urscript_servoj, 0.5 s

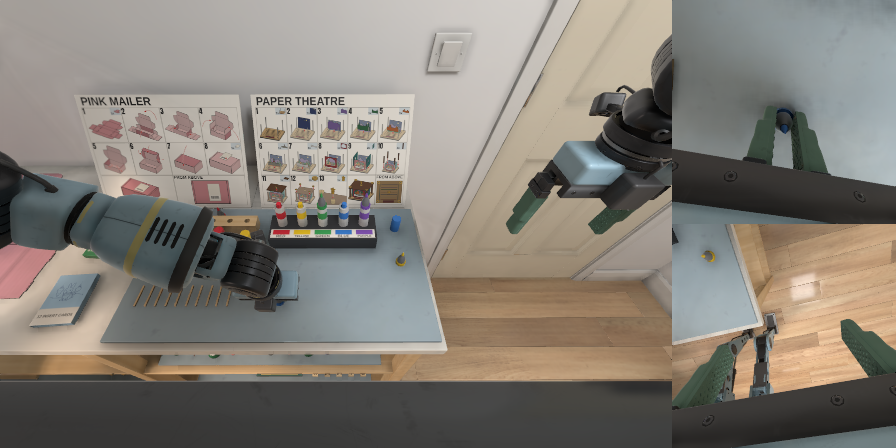R joints 108 66 -76 121 -81 102 -124, 390 -313 1096, 1 0 -100, 0 -100 0, 110. L joints 106 29 -124 116 55 -61 101, 406 126 833, 25 -1 -97, -1 -100 0, 17. Torso joints 478. Base. Head 0 50. Camera 140 0 1395, 64 0 -77, 0 -100 0
servoj([1.8937, 1.1530, -1.3327, 2.1092, -1.4208, 1.7866, -2.1672]) # right
rq_move(0) # right
servoj([1.8425, 0.4986, -2.1700, 2.0319, 0.9642, -1.0683, 1.7610]) # left
rq_move(216) # left
set_torso([0.478])
set_base([0.000, 0.000, 0.0000])
set_head([0.0000, 0.8747])

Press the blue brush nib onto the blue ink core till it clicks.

servoj([1.8930, 1.1530, -1.3331, 2.1077, -1.4212, 1.7863, -2.1686]) # right
servoj([1.9126, 0.4435, -2.0861, 1.9475, 1.1387, -1.0962, 1.6506]) # left
rq_move(255) # left
